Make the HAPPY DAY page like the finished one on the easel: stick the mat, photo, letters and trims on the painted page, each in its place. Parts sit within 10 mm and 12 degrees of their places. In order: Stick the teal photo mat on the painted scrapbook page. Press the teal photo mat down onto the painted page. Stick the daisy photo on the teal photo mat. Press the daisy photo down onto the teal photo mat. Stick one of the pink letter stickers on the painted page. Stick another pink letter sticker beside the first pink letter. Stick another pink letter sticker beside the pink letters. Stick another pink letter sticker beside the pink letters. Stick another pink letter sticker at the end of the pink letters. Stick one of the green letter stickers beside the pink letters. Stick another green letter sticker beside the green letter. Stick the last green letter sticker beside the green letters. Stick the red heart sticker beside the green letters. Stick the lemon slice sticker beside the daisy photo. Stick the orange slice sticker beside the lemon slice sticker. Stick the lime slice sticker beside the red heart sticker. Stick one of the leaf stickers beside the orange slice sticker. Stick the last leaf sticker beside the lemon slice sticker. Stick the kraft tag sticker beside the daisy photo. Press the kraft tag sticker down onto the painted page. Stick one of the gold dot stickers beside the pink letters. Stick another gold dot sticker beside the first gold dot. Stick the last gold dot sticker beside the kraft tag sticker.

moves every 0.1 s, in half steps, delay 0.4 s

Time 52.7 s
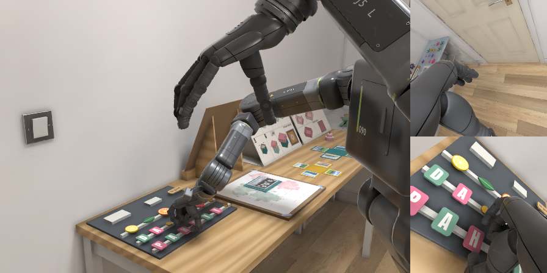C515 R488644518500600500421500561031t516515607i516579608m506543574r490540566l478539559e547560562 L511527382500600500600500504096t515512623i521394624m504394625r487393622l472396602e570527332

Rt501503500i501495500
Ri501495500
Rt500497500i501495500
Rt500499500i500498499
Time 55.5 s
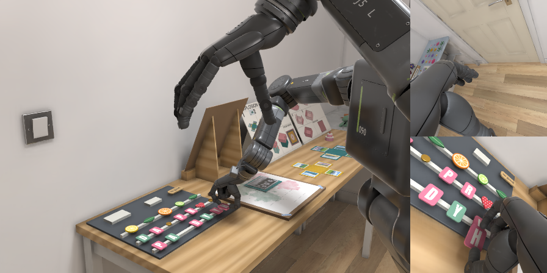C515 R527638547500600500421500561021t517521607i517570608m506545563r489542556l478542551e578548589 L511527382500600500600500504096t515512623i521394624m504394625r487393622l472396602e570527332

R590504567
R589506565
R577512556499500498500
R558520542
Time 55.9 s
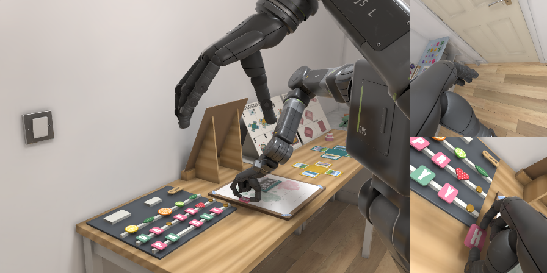C515 R543638559500600500421500561021t517521607i517570608m506545563r489542556l478542551e597540595 L511527382500600500600500504096t515512623i521394624m504394625r487393622l472396602e570527332

R531524523
R512522509
R500514500
hold
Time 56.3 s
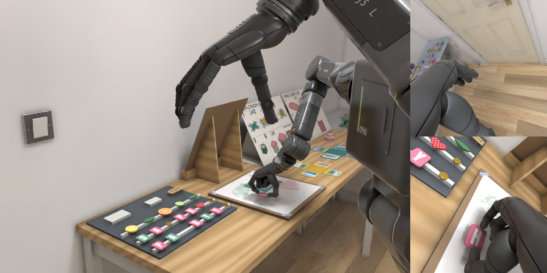C515 R558641570500600499421501561021t517521607i517570608m506545563r489542556l478542551e608533595 L511526382500600500600500504096t515512623i521394624m504394625r487393622l472396602e570527332

hold
hold
hold
hold
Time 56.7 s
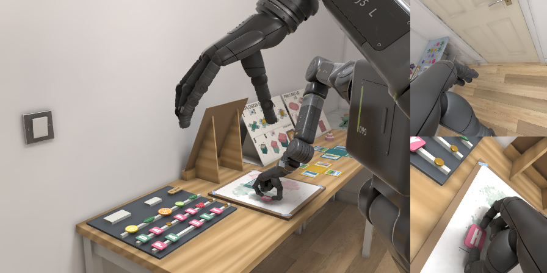C515 R560644571500600499421501561021t517521607i517570608m506545563r489542556l478542551e607534595 L511527382500600500600500504096t515512623i521394624m504394625r487393622l472396602e570527332

R497498499
R496498498
hold
Rt498505498r500501500
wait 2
R497514499500498500500
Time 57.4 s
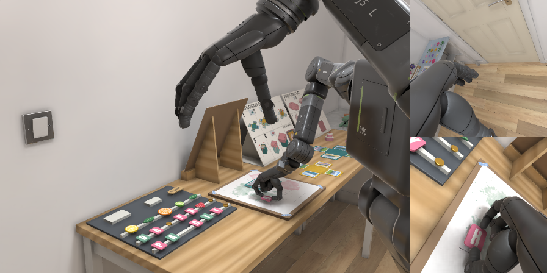C515 R559644571500600499421501561021t517521607i517570608m506545563r489542556l478542551e607534595 L511527382500600500600500504096t515512623i521394624m504394625r487393622l472396602e570527332

R497526499500496500500
R497524499
R500512500
hold
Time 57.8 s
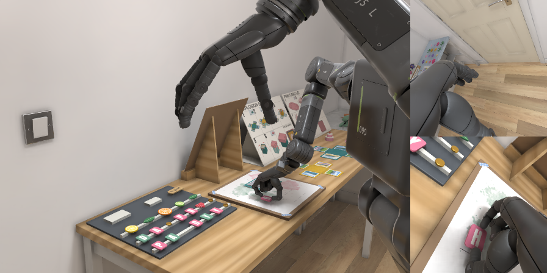C515 R559644571500600499421501561021t515522607i517570608m506545563r490543556l478542551e606534595 L511526382500600500600500504096t515512623i521394624m504394625r487393622l472396602e570527332

R500504500
hold
hold
R500502500t500502499i500496499
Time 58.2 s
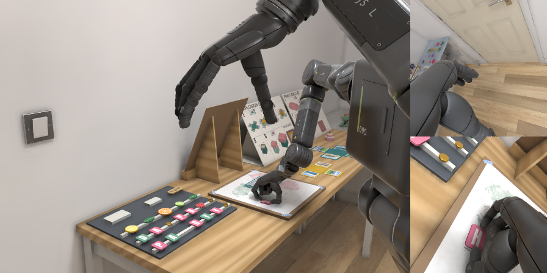C515 R559648571500600499420501559021t515522607i517570608m506545563r490543556l478542551e604536595 L511527382500600500600500504096t515512623i521394624m504394625r487393622l472396602e570527332

R500498500t500500501i500499500
R500490500t500499500i500501500
R502482496t500498500i500502500
R521482480495500491500t500497500i500503500
R539490467489500486500t499493501i499508500m500499505r500500503l500499501
R534504472490500487500t500495500m500500506r500499504l501498505
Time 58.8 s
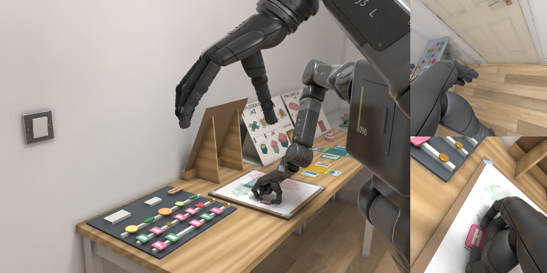C515 R559647571501600499420501559021t515522607i517570608m506545563r490543556l478542551e604536595 L511527382500600500600500504096t515512623i521394624m504394625r487393622l472396602e570527332

R516514488t500497500m500500506r501496505l501498504
R502514496m500500506r500498506l501498506
Rm500499505r500500504
Rm500499504r500501503l500500504
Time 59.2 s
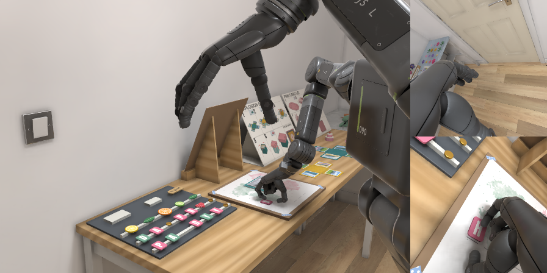C515 R564646566507600494420509559030t515516608i516577608m506544567r490543558l478541552e607534595 L511526382500600500600500504096t515512623i521394624m504394625r487393622l472396602e570527332

R499504498m500500502r500500502l500500502
R499492498
R493476497t501500500i500502503r500499501
R473464486502500499500r500500501
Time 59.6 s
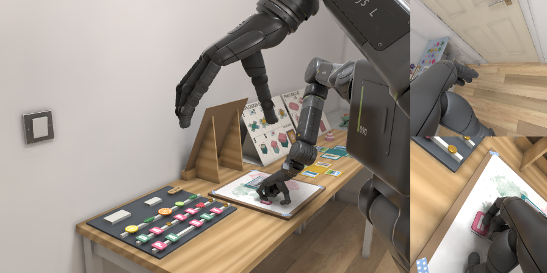C515 R565647566507600494420509559030t515515607i516577606m506543573r490541564l478539558e606535595 L511526382500600500600500504096t515512623i521394624m504394625r487393622l472396602e570527332

R448460473503500501500i500499500
R420468457i500499499
R401478448501500502500
R390488443502500503500
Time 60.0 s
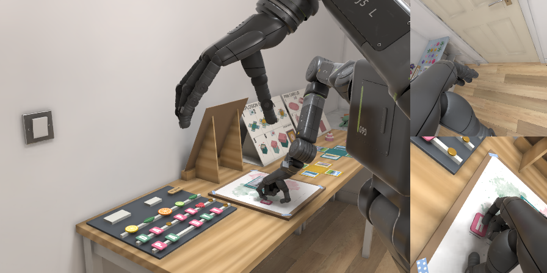C515 R563643565507600494420509559031t516515607i516579609m506544574r490540566l478539559e607533595 L511526382500600500600500504096t515512623i521394624m504394625r487393622l472396602e570527332

R388494444e405548483
R388496444
R388496444502500503500
R392498442
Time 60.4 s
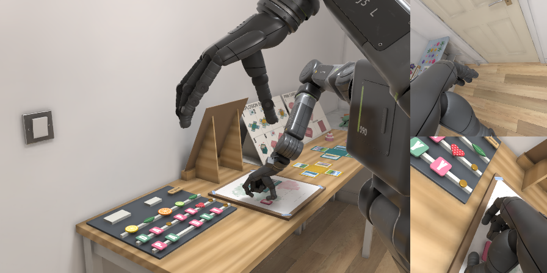C515 R545639556506600495420508559031t516515607i516578608m506544574r490540566l478539559e598540595 L511526382500600500600500505096t515512623i521394624m504394625r487393622l472396602e570527332

R392498442502502503500
R391498445
R391498445502500503500e410522445
R393500443502500503500e413518438
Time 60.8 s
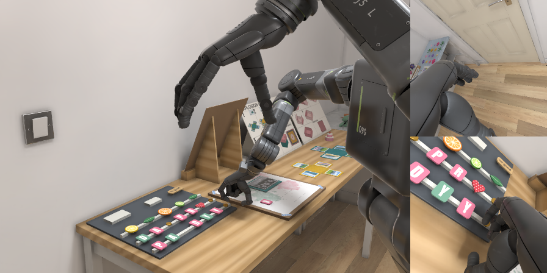C515 R524638545505600496420506559031t516515607i516578608m506544574r490540566l478539559e578548589 L511527382500600500600500504096t515512623i521394624m504394625r487393622l472396602e570527332

R393500443502500503500e417518433
R393500443e424518429
R393500443502500503500e428518424
R394502445e434518418
